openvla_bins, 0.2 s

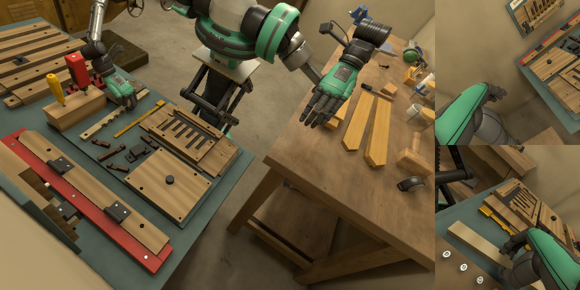R -364 -164 913, -21 60 77, 87 48 -14, 18, tips 15 30 124, 24 63 125, 6 64 125, -10 40 59, -21 40 53. L 266 -103 642, -21 60 77, 54 -58 61, 96, tips 15 12 123, 21 -106 124, 4 -106 125, -13 -107 122, -28 -104 102. Base. Camera 1515, 21 -61 -77

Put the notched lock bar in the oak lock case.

128 127 126 128 128 128 10 129 129 127 127 127 128 128 127 128 128 128 128 128 128 127 128 128 128 128 128 128 255 128 128 128 128 128 128 128 128 128 128 128 128 128 128 128 128 128 128
